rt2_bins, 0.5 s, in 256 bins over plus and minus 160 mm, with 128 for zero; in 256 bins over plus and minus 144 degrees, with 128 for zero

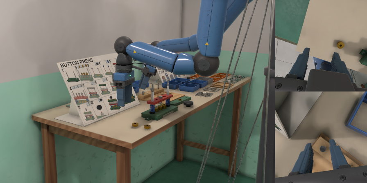R 646 -115 76, 22 27 -94, 77 -64 -1, 38. L 391 329 132, 0 0 -100, 25 -97 0, 52. Base. Camera -460 1310 502, 60 -76 -25, -78 -62 0

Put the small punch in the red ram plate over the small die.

0 128 127 112 128 128 128 153 128 128 128 128 128 128 114 128 128 128
